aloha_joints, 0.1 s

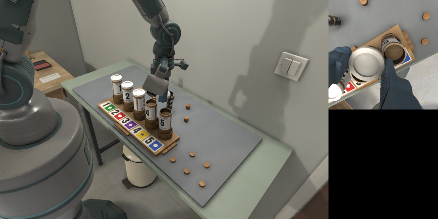R joints 1 23 123 0 34 -153, 471 -12 209, 0 0 -100, -47 -88 0, 50. Torso joints 326. Base. Camera 191 -571 667, 35 69 -63, 90 -43 3
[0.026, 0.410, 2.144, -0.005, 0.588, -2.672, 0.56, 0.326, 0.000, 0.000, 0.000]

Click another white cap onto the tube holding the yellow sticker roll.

[-0.029, 0.380, 2.234, 0.003, 0.531, -2.598, 0.45, 0.326, 0.000, 0.000, 0.000]
